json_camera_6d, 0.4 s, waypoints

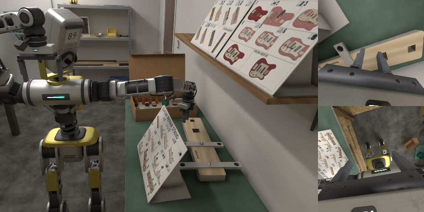R -423 -102 825, -4 91 42, -99 2 -13, 110. L 160 80 1365, -6 90 43, 49 -35 80, 34. Base. Camera 783, 4 -91 -42
{"right": {"position": [-0.423, -0.102, 0.825], "rotation": [0.132, 0.424, -0.896, -0.991, 0.024, -0.134], "gripper": 0.110}, "left": {"position": [0.160, 0.080, 1.365], "rotation": [-0.868, -0.257, 0.425, 0.494, -0.351, 0.796], "gripper": 0.034}, "base": [0.000, 0.000, 0.000]}

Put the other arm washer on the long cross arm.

{"right": {"position": [-0.423, -0.102, 0.825], "rotation": [0.132, 0.423, -0.896, -0.991, 0.024, -0.134], "gripper": 0.110}, "left": {"position": [0.161, 0.081, 1.365], "rotation": [-0.868, -0.256, 0.425, 0.493, -0.351, 0.796], "gripper": 0.034}, "base": [-0.050, 0.000, 0.000]}
